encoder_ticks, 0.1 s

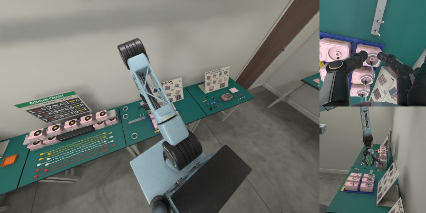R joints 2 56 -10 114 70 10 -74, 640 -107 955, 11 0 -99, 99 -4 11, 22, tips 0 -24 176, 30 124 157, 0 21 178, -30 121 160. Torso joints 791. Camera 1 161 1935, 50 -34 -80, -57 -82 0
2073,2691,1931,3346,2841,2163,1203,22,0,-24,176,30,124,157,0,21,178,-30,121,160,791

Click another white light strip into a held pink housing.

2014,2720,1912,3316,2859,2161,1332,22,0,-24,176,30,124,157,0,21,178,-30,125,156,792
